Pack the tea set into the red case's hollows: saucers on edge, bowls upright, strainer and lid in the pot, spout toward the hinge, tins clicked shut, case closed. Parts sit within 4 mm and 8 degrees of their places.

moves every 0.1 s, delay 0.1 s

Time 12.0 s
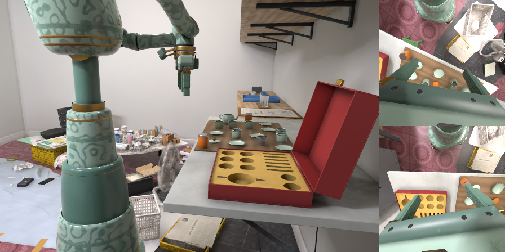C513 R498527493500600500492500600110e471436436 L490530569500600500491500600110e418472578

hold
L501499500500501500500
L507498499499505498500
L515496498499511496500e510498517
L522495499499518494500e517496530
L525495502498524494500e521492538
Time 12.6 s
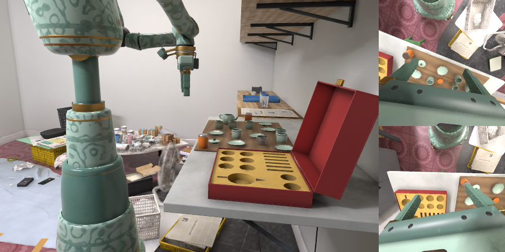C513 R498527493500600500492500600110e471437436 L496529569505600499508501600110e423471585

L523497509498527495500e525487545
L518501520499528497500e525480551
L512504533501527499500e524475554
L506505548502523502500e521470555
R499499500 L500505560502517503500e516467553
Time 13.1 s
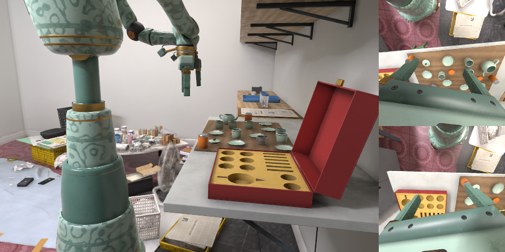C513 R498527493500600500492500600110e471437436 L504530583506600497554500584110e435459612

L497502567502512504500e510465548
L494500566502508504500e506468540
L493498558502504503500e502473532
L494496544e499480523
L496497526e499488513
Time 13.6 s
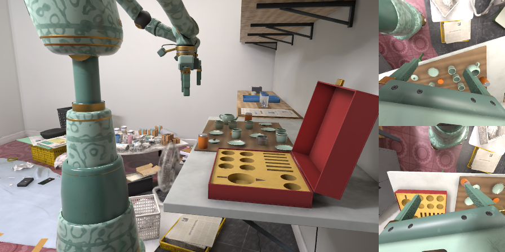C513 R498527493500600500492500600110e471436436 L501530615500600500565500576110e438444632

L498498510
hold
hold
hold
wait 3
Re501502499 Le500502501
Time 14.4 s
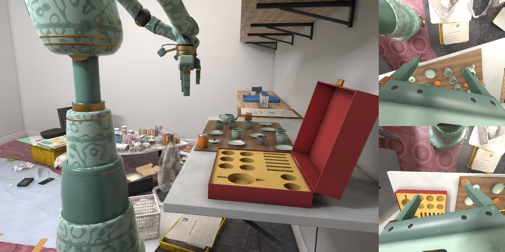C513 R498527493500600500492500600110e471436436 L501530618500600500565500576110e438443633

L500499500
R500499500e502503497 Le500504503
Re502503497 Le500504504
Re502504497 Le499505504
Re502504497 Le499505504
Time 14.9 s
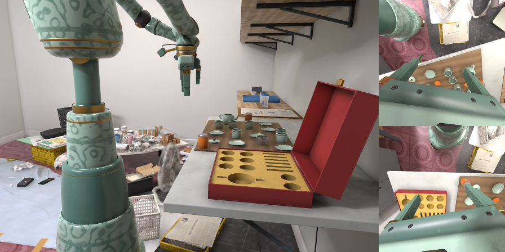C513 R498527493500600500492500600110e472438435 L501530618500600500565500576110e437445635

Re502505496 Le499506505
Re502505496 Le499506505
Re502505496 Le499507505
R500499500e502506496 L499499500e499507505
Re503506496 Le499508506
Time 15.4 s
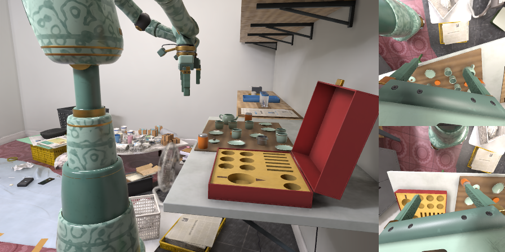C513 R498527493500600500492500600110e473441433 L501530618500600500565500576110e436448638

Re503507495 Le500509506
Re503508495 Le500509506
Re503507495 Le500509506
Re503508495 Le500510506
Re503509495 Le500511506
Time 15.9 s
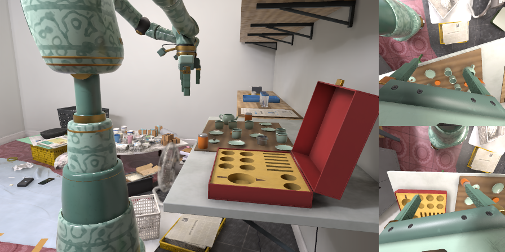C513 R498527493500600500492500600110e474445430 L501530618500600500565500576110e435453641

Re503509495 Le500511506
Re503509495 Le500511506
Re503509496 Le501512506
Re503509496 Le501512505
Re503509496 Le501511505
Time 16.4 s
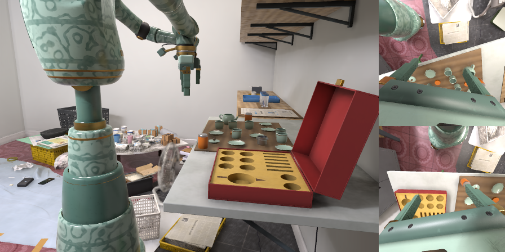C513 R498527493500600500492500600110e476450428 L501530618500600500565500576110e435460645

Re503509496 Le501511505
Re503509496 L499499500e501512505
R500499499e503510496 Le501511505
Re503510497 Le502511504
Re503509497 Le502511504
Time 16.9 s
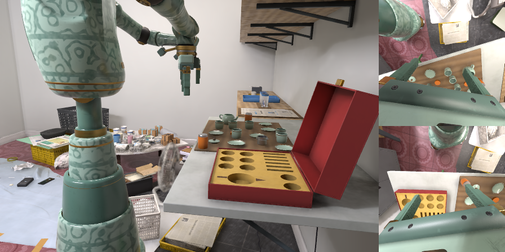C513 R498527493500600500492500600110e478455425 L501530618500600500565500576110e435466648

Re503509498 Le502511504
Re503510498 Le502511503
Re503509498 Le502511503
Re503509498 Le503511503
Re503509498 Le503511503
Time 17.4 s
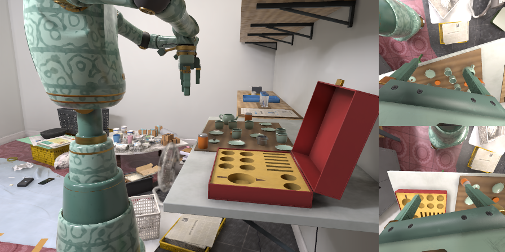C513 R498527493500600500492500600110e479460424 L501530618500600500565500576110e436472650

Re503509498 Le503510503
R500500500e503509499 L499500500e503510503
Re504509499 Le503511503
Re504510499 Le504512503
Re504511499 Le504512503
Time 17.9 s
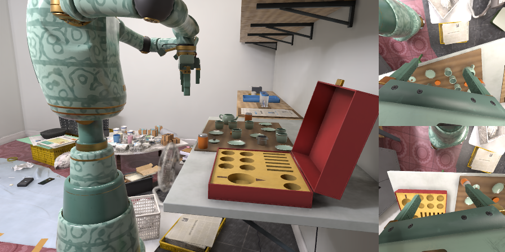C513 R498527493500600500492500600110e481466423 L501530618500600500565500576110e437478652

Re504511499 Le504512503
Re504511499 Le504512503
Re504511499 L499500499e504512502
R500500500e504510500 Le504511502
Re504509500 Le504510502
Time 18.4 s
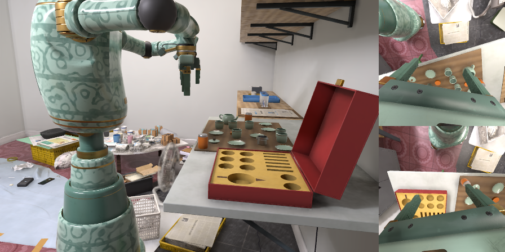C513 R498527493500600500492500600110e483471422 L501530617500600499565500576110e439484654

Re504510500 Le505510502
Re504510500 Le505511502
Re504510500 Le505511502
R500501500e505510500 Le505511502
Re505511500 Le505511502
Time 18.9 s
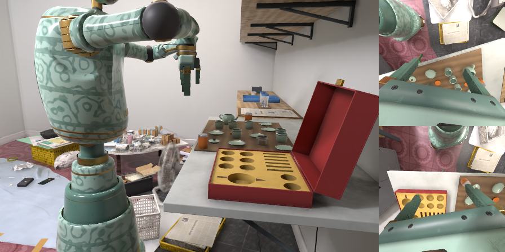C513 R498527493500600500492500600110e485477422 L501530617500600500565500576110e441490655

Re504509501 Le505509501
Re503507501 L499500500e504508501
Re503506501 L499500500e504507501
R499501499e503507501 L499501500e504506501
Re503506501 Le503505500
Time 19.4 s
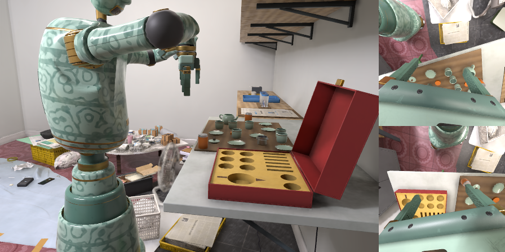C513 R498527493500600500492500600110e487480422 L501530618500600500565500576110e442494656

Re503505501 Le503505500
hold
Re502505501 L500501500e503504500
Le502504500
Re502504501 Le502504500
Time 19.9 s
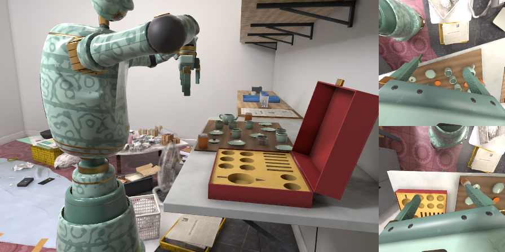C513 R498527493500600500492500600110e488484422 L501530618500600500565500576110e444497657

R500500500 L499500500
hold
hold
Re501501501 Le502501500
hold
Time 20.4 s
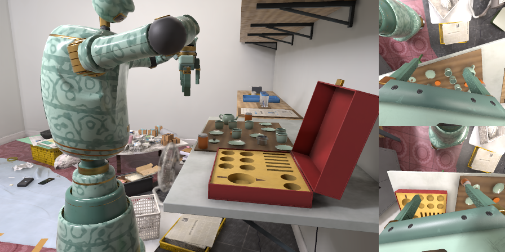C513 R498527493500600500492500600110e488484422 L501530618500600499565500576110e444497657

hold
hold
hold
B500500499
B502498494
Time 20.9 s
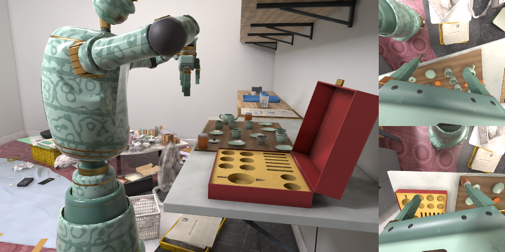C513 R498527493500600500492500600110e488484422 L501530618500600500565500576110e444498657

B506496485
B509494475
R501501499500500500500 B512491465
R500500499 B516488457
B518486450
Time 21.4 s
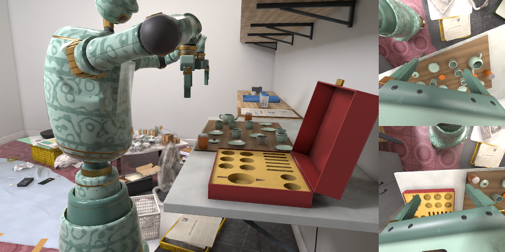C513 R500527481500600500501500600110e485484413 L514530605500600499571500570110e458498651

B520484443
B522483438
L500499499501500500500 B523482434
B524481431
B525480430
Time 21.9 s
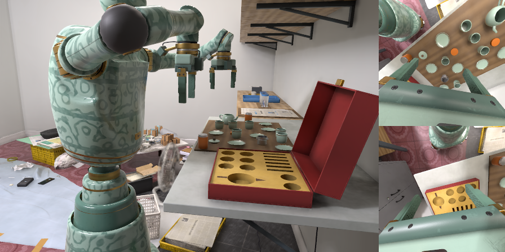C513 R499527446500600500527500596110e465484383 L545530562500600500587500549110e505497619

B524480430
B524481431
B523482435
L499500501 B521483439
B519485445
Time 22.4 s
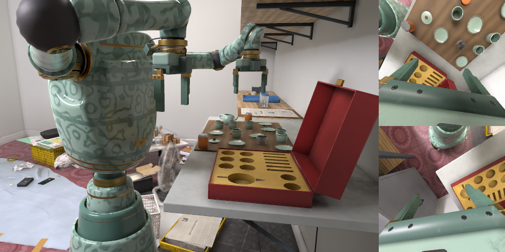C513 R490527413500600500550500586110e441484361 L563530514500600500597500525110e539497579

B517487452
B515489459
B512492468
B508494477
B505496487
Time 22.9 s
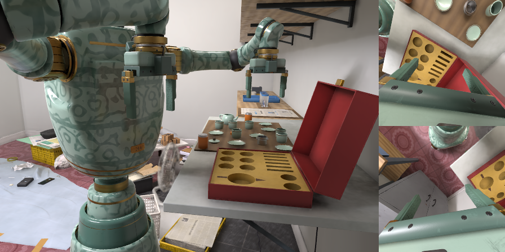C513 R481527397500600500561500579110e427484352 L568530487500600500599500512110e552497556

hold
hold
hold
hold
hold
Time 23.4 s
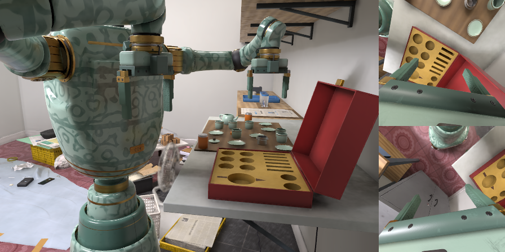C513 R480527395500600500563500578110e424484351 L568530484500600500599500511110e553497552

hold
Le499491502
Le497482506
Le497480504
Le497483504
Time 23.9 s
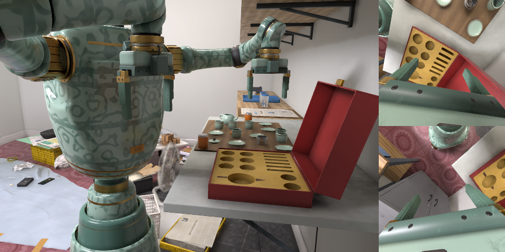C513 R480527395500600500563500578110e424484351 L568530484500600500599500511110e553491553

Le497483504
Re500500500 Le496481503
L499499500e495480502
Le495479501
Le495480500
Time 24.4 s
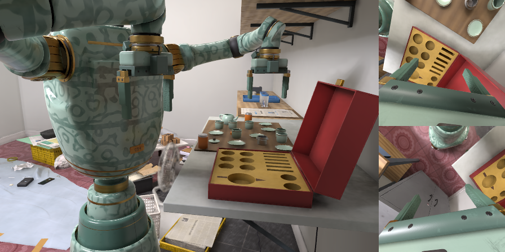C513 R480527395500600500563500578110e424484351 L568530484500600500599500511110e550481554

Le494479500
Le493477499
L499499500e493477497
Le492476496
Le491474495
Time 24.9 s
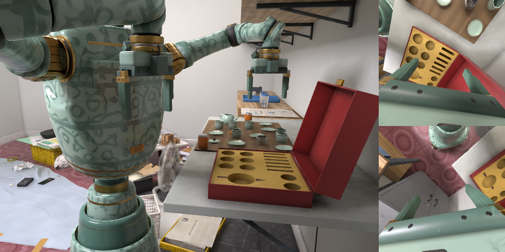C513 R480527395500600500563500578110e424484351 L568530484500600500599500511110e547471554

Le492478495
hold
hold
L500500500
hold
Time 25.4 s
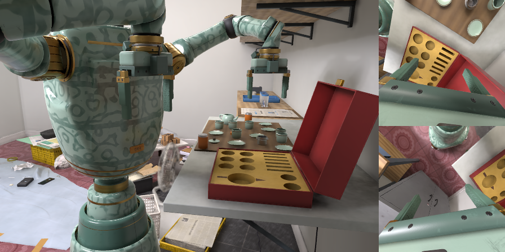C513 R480527395500600500563500578110e424484351 L568530484500600500599500511110e544463552

hold
L506503504500503500500
L516508509500506499500e505517507
L528514517500510497500e508533514
L538519525500514496500e507543519
L541521532500516496500e503545521
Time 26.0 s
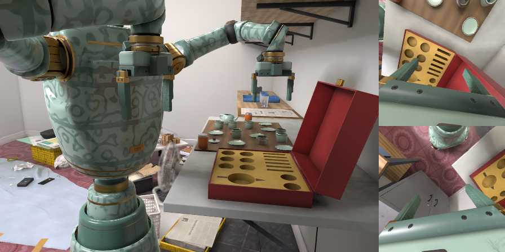C513 R480527395500600500563500578110e424484351 L577535490503600500600497499110e547476557

L540522538501516495500e498538521
L537521543502515494500
L534520547503515493500
L530519550504514493500
L526519552505513494494
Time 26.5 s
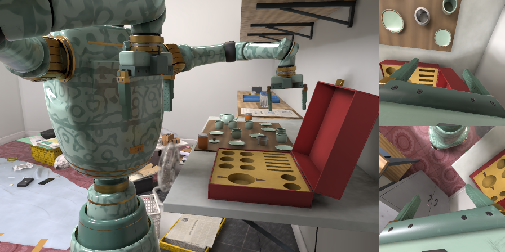C513 R480527395500600500563500578110e424484351 L597547513512599501595489469110e543491569

L523519553506512494500
L521518554506512493500
L518517555507512493500
L515516557507512493495
L513516557507512493500
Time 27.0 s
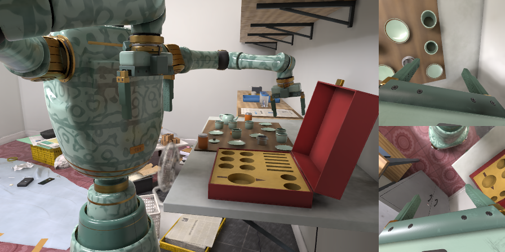C513 R480527395500600500563500578110e424484351 L608557542523597508583485447099e534499579

L512515558508512493495
L511513558509511493500e480515514
L509512558509511493500e480516513
L507512558508512493500e478515513
L504510559508512492500e479515512
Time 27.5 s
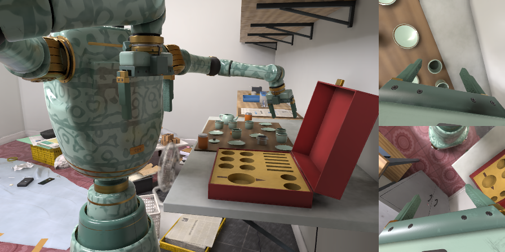C513 R480527395500600500563500578110e424484351 L613564571535593515569485429094e525505585

L502510560509511492500e477515511
L501510559510511492500e479513509
L499511558510511491500e479514508
L496511558509511491500e480515506
L492513556510510491500e480518504
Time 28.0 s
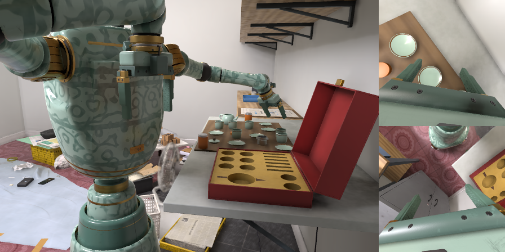C513 R480527395500600500563500578110e424484351 L613571607552583521548491413094e512514591

L490515553510509490500
L490514542509507491500
L492511530507505493500
L495506516505503496500
L498502506
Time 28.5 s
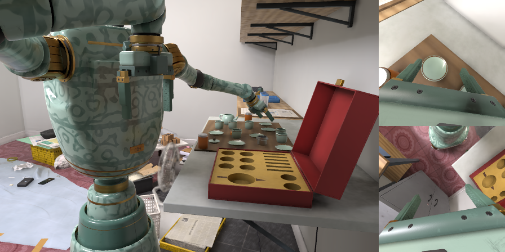C513 R480527395500600500563500578110e424484351 L608578630566572524535500406094e506521592

hold
hold
hold
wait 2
L500498499
hold
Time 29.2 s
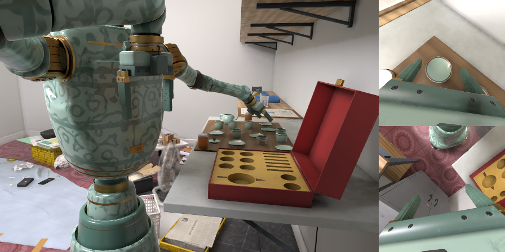C513 R480527395500600500563500578110e424484351 L608578630566571525535501406094e506521592

hold
L502506503499500500500
L504511506
L503514504
L500515501
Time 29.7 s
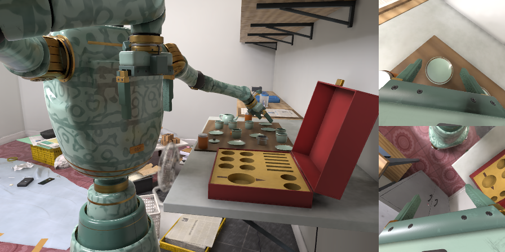C513 R480527396500600500563500578110e424484351 L609581632566571524534500406094e510522590

L499512500
L499509500500500500470
hold
hold
hold
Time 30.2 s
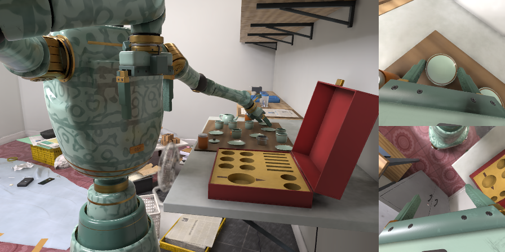C513 R480527395500600500563500578110e424484351 L609586632566571524534500406074e511524589

L500499500
L500492497500502501500
L501482492501504502500
L501478480504508505500e493487508
L502477467506513509500e495485507
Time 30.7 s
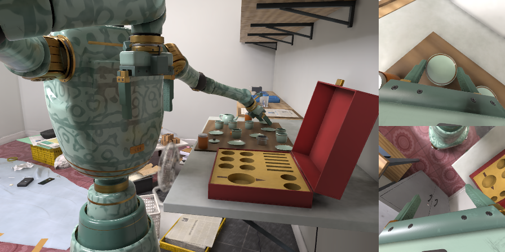C513 R480527396500600500563500578110e424484351 L609583630566572523532501405074e509522590

L502478455508517512500e499482506
L501479446510520514500e503481504
L498482442511521515500e507481502
L495485442512521516500e510483499
L493489441513521516500e515486496
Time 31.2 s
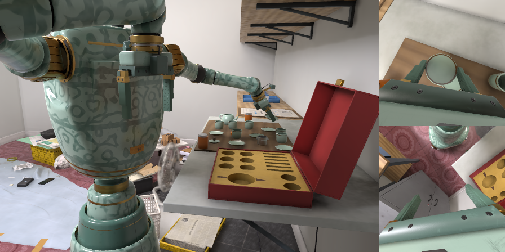C513 R480527395500600500563500578110e424484351 L610571602553584516493523403074e510511593

L491491441512521515500e518487494
L488494442512521515500e521487492
L486495441513520515500e524488489
L484496442513519515500
L482496443512519514500
